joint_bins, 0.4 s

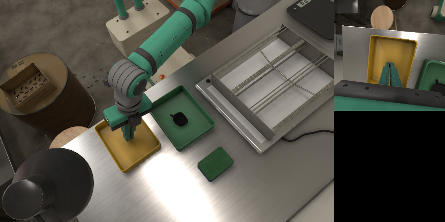R joints 8 84 87 68 -87 -75 -75, 621 -535 32, 0 -28 -96, 0 96 -28, 5. Camera 955 -529 751, -41 18 -89, 58 81 -10

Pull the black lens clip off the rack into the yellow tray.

128 128 128 128 128 128 128 101
